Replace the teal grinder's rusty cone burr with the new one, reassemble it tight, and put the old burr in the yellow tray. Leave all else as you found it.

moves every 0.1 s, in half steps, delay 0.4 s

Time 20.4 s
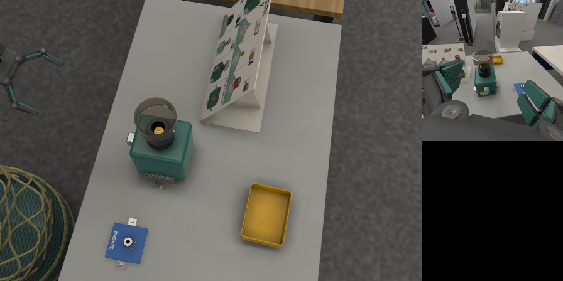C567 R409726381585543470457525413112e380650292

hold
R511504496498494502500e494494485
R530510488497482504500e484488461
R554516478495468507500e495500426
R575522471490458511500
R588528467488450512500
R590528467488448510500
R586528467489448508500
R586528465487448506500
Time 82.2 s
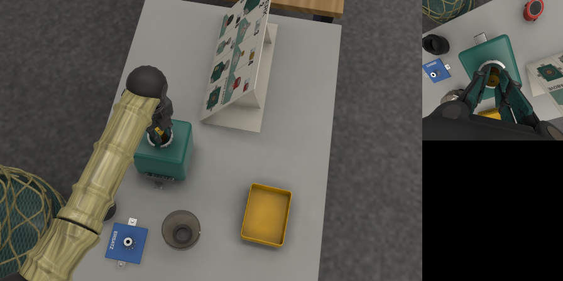C567 R467767374500600500568500573021e419707264

R500500500500398500500
R500500500500400500500
R500500500500432500500
R500500500500472500500
hold
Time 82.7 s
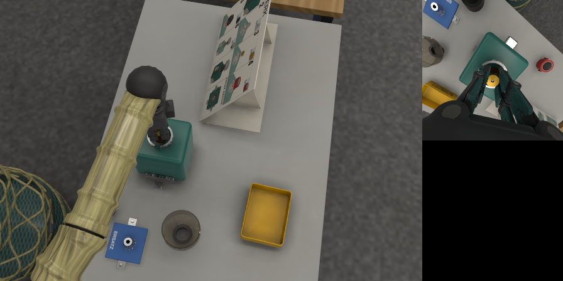C567 R467767374500600500477500597021e421715263

hold
R500500500500500500514
hold
hold
hold
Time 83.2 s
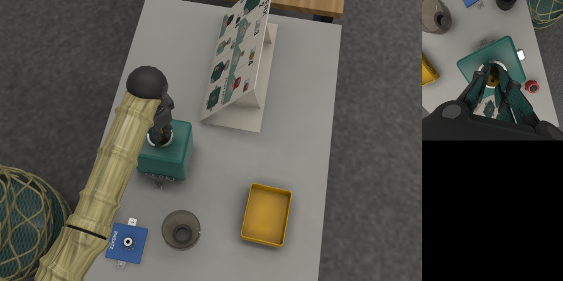C567 R467767374500600500440500580021e422718263

R498500502500504500500
R498500502500534500500
R500500500500574500500
R500498500500596500500
R500498500500602500500e494482499
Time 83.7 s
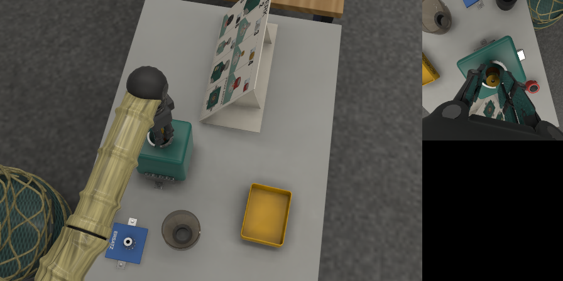C567 R467767374500600500441500580035e422718263

R500498500500604500500
R500500500500606500500
R498500500502608500500
R498498500502608500500
R500498500500608500500
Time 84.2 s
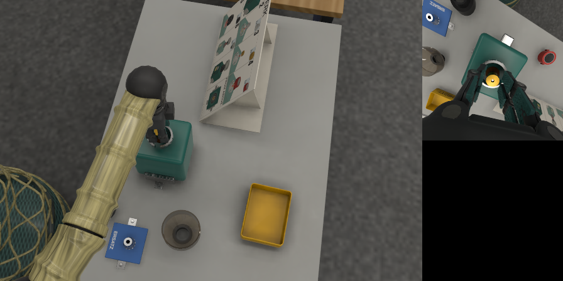C567 R467767374500600500510500599035e421713263

R500498500500608500500
R500500500500608500500
R500498500502606500500
R500500500502606500500
R498498500502608500500
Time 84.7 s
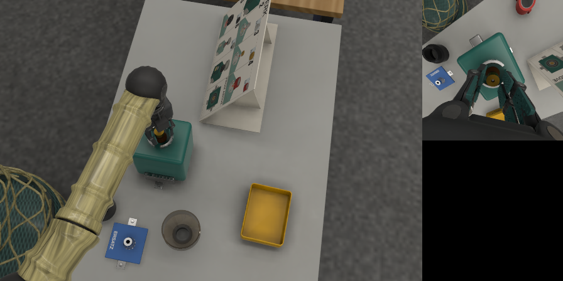C567 R467767374500600500589500545035e418706264

R498498500500608502500
R500498500500608502500
R500500502500606500500
R500500502500606500500
R498498500500606500500e484466514
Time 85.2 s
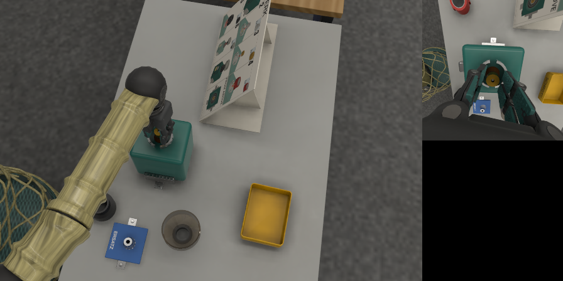C567 R467767374500600500586500449035e415697266

R500500500500608500500
R500500500500608500500
R500500502500608500500
R500498502500606500500
R498498500500608500500
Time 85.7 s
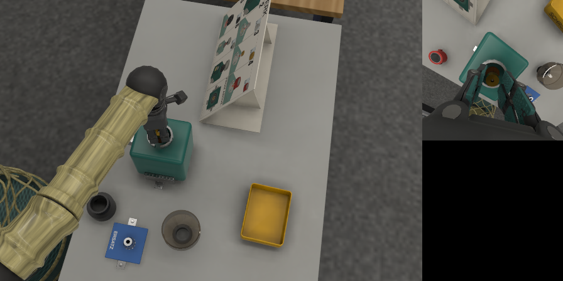C567 R467767374500600500504500400035e411687270

R498498500500608500500
R500498500500606500500
R500500502500578500500
R500500500500536500500
hold
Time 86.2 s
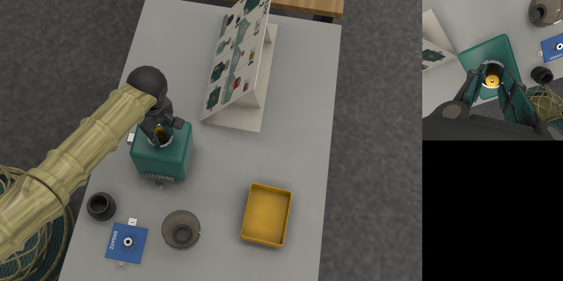C567 R467767374500600500418500443035e405676277

hold
R500500502500500500479
hold
hold
hold
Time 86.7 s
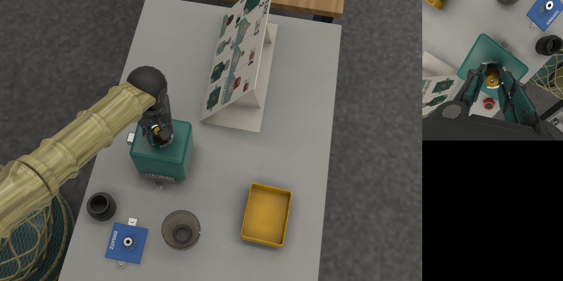C567 R467767374499600500401499486035e400670282

hold
R498500500500472500500
R498500500500428500490
R498500500500400500500
R498498500500392500500
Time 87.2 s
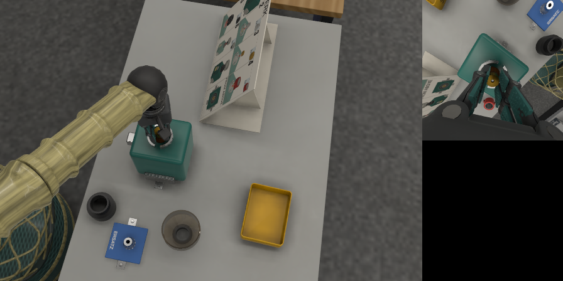C567 R467767374500600500401500486021e400670282

R498498500500392500500
R498498500500392500500
R498498500500392500500
R498498500500392500500
R498498500500392500500
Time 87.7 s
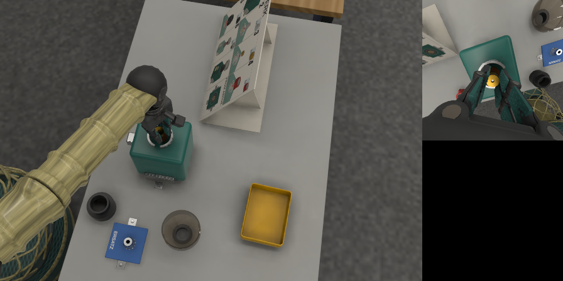C567 R467767374500600500436500423021e405677276

R498498500500392500500
R498498500500390500500
R498498500500392500500
R498498500500392500500
R498498500500392500500
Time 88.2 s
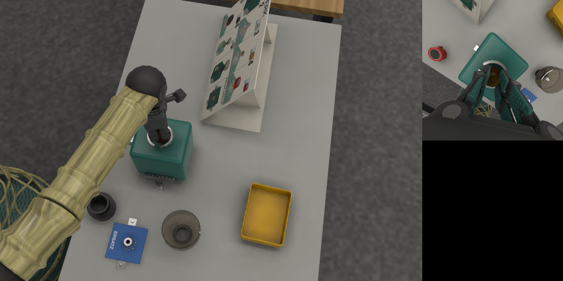C567 R467767374500600500530500405021e411688269

R498498500500392500500
R498498500498392500500
R500498500498392500500
R500498500500392500500
R500498500500394500500
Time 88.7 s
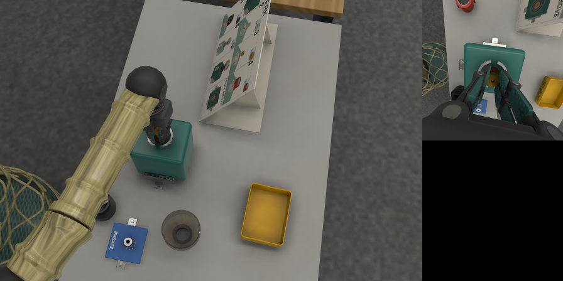C567 R467767374500600500597500475021e416699265

R500500500500392500500
R500500500500392500500
R500500500500392498500
R500500500500394498500e509532495
R500500500500396500500
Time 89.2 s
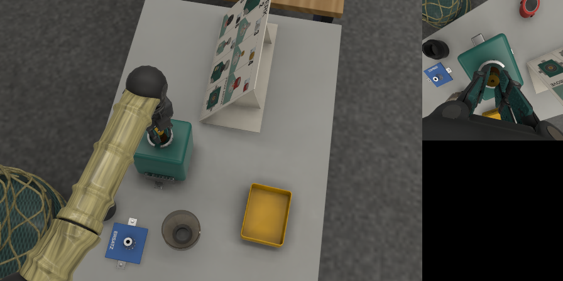C567 R467767374500600500574500568021e419707264

R500500500500398500500
R500500500500398498500
R500500500500416498500
R500500500500456500500
hold
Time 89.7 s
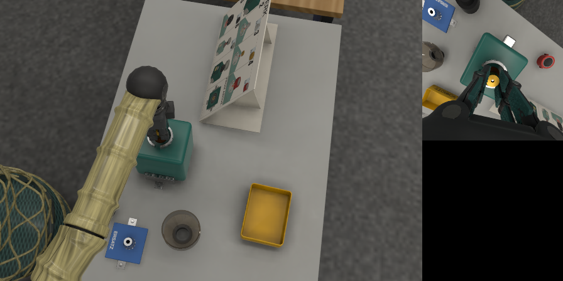C567 R467767374500600500484500599021e421715263

hold
R500500500500500500514
hold
hold
hold
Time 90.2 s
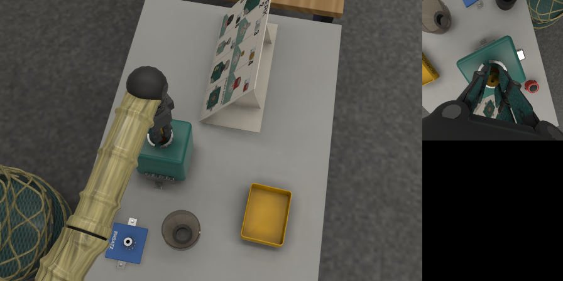C567 R467767374500600500440499580021e422718263

R498500502500506500500
R498500502500538500500
R500498500500576500500
R500498500500598500500e496482501
R500500500500604500500
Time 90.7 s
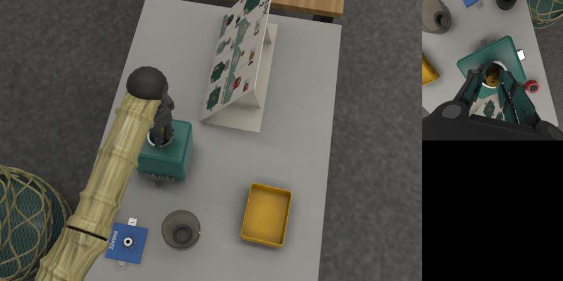C567 R467767374500600500441499580035e422718263

R500500500500604500500
R500498500500606500500
R498498500500608502500
R498498500502606500500
R500500500502606500500
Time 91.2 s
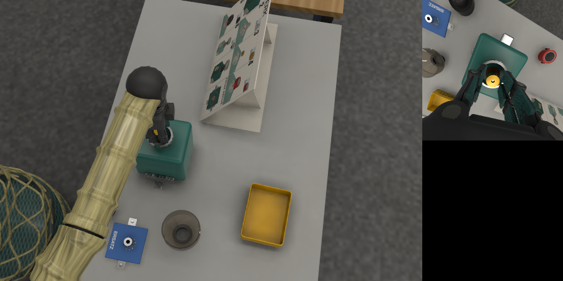C567 R467767374500600500512500599035e421714263

R500498500500608500500
R500498500500608500500
R498498500500608500500e489474504
R500498500502608500500
R500500500502608500500
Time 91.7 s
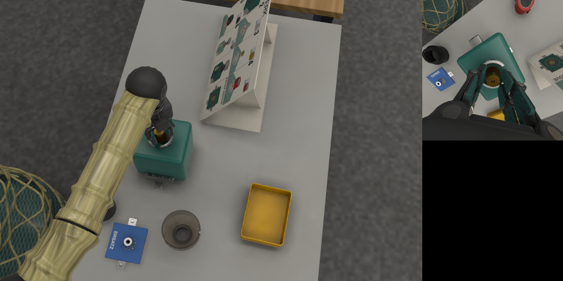C567 R467767374500600500590500544035e418706264

R500500500500608500500
R498498502500606502500
R500498502502606500500
R500500500500608500500
R498500500500608500500
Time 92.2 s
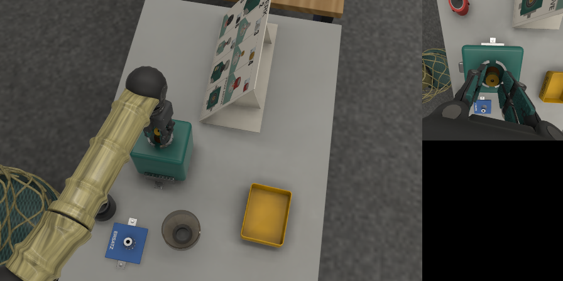C567 R467767374500600500585500447035e415698266

R500498500500608500500
R500500500500608500500
R500498500500608500500
R500498502500606500500
R500498502500606500500
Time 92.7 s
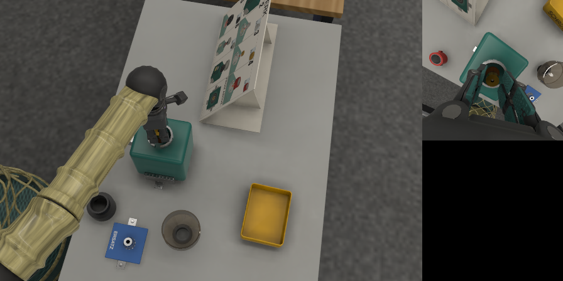C567 R467767374500600500502500400035e411688270

R500500502502608500500
R498500500502606500500
R498500500500574500500
R500498500500534500500
hold
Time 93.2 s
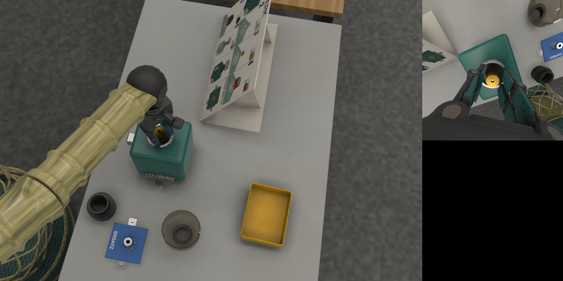C567 R467767374500600500417500445035e405677277

hold
R500500500500498500479
hold
hold
hold
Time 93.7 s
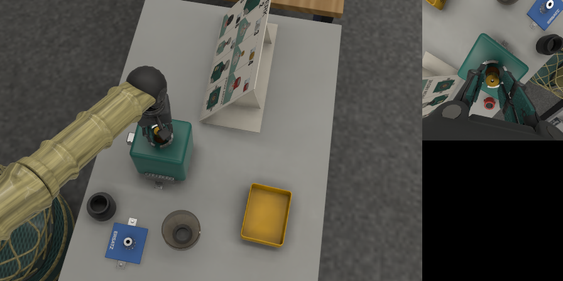C567 R467767374500600500401500486035e400670281

hold
R498500500498468500500
R498500500498426500500
R498500500500400500490
R498500500500392500500
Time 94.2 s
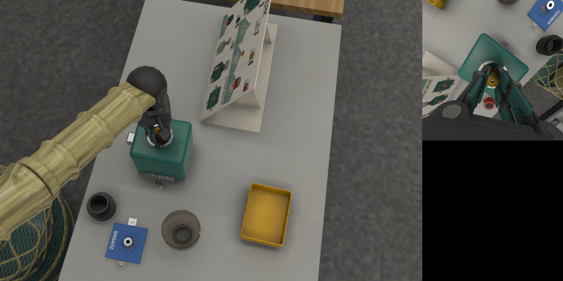C567 R467767374500600500401500485021e401671281

R498500500500390500500
R498498500500392500500
R498498500500392500500
R498498500500390500500
R498498500500390502500
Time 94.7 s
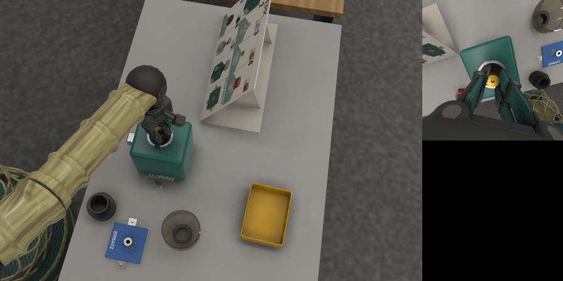C567 R467767374500600499438500422021e405678276

R498498500500392502500
R498498500500392500500
R498498498500392500500
R498498498500392500500
R498498500500394500500
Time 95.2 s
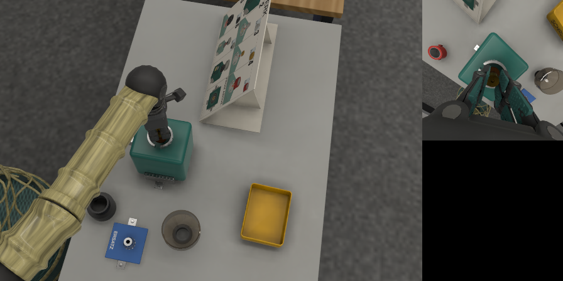C567 R467767374500600500533500406021e411689269

R498498500498392500500
R500498500498392500500
R500498500500392500500
R500498500500392500500
R500500500500392500500
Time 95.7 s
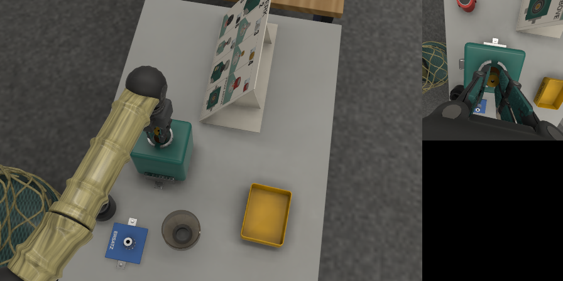C567 R467767374500600500597500476021e416699265

R500500500500394498500
R500500500500392498500
R500500500500392500500
R500500500500394500500e510532498
R500500500500396498500
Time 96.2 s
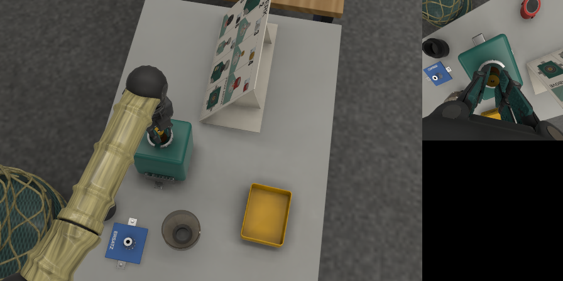C567 R467767374500600500572500569021e419708264

R500500500500398498500
R500500500500398498500
R500500500500420500500
R500500500500460500500
hold
